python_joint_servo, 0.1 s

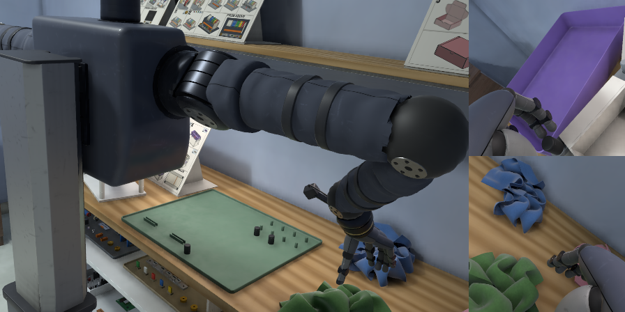R joints 51 95 -96 129 13 -42 88, 359 -403 152, 0 0 -100, 98 -19 0, 96, tips 15 -12 123, 21 106 124, 4 106 125, -13 107 122, -28 104 102. L joints 66 94 -87 77 63 -43 59, 413 745 235, 3 0 -100, -55 -84 -2, 29, tips 15 -25 124, 24 -69 125, 7 -69 125, -10 -40 64, -22 -39 58. Torso joints 830. Base. Camera -450 -694 653, 74 60 -31, 65 -76 8
right.servo_j([0.895, 1.655, -1.676, 2.253, 0.226, -0.731, 1.532])
right.gripper.move(0.096)
right.move_thumb(0.015, -0.012, 0.123)
right.move_index(0.021, 0.106, 0.124)
right.move_middle(0.004, 0.106, 0.125)
right.move_ring(-0.013, 0.107, 0.122)
right.move_little(-0.028, 0.104, 0.102)
left.servo_j([1.150, 1.645, -1.522, 1.350, 1.105, -0.745, 1.023])
left.gripper.move(0.029)
left.move_thumb(0.015, -0.025, 0.124)
left.move_index(0.024, -0.069, 0.125)
left.move_middle(0.007, -0.069, 0.125)
left.move_ring(-0.010, -0.040, 0.064)
left.move_little(-0.022, -0.039, 0.058)
torso.move(0.830)
base.move(0.000, 0.000, 0.000)

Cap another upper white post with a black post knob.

right.servo_j([0.895, 1.656, -1.677, 2.253, 0.224, -0.729, 1.533])
left.servo_j([1.181, 1.673, -1.461, 1.390, 1.115, -0.829, 0.982])
left.gripper.move(0.030)
left.move_ring(-0.010, -0.040, 0.066)
left.move_little(-0.022, -0.039, 0.059)
